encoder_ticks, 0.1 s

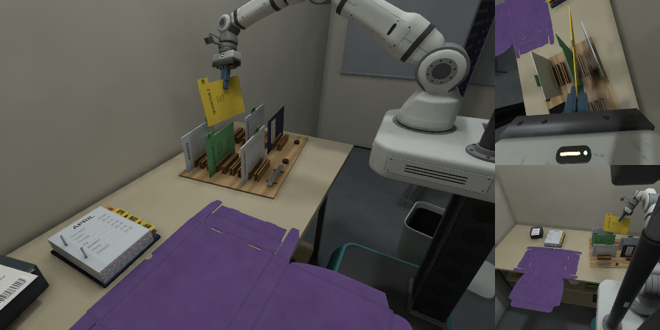R joints 2 54 59 27 78 -88, 731 78 287, -14 45 -88, 96 -15 -23, 1. Torso joints 596. Base. Camera 125 904 535, 45 -73 -51, -86 -51 -3
2068,2659,2719,2354,2939,1046,1,596,0,0,2048

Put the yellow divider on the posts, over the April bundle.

2023,2666,2704,2390,2953,1168,0,596,0,0,2048
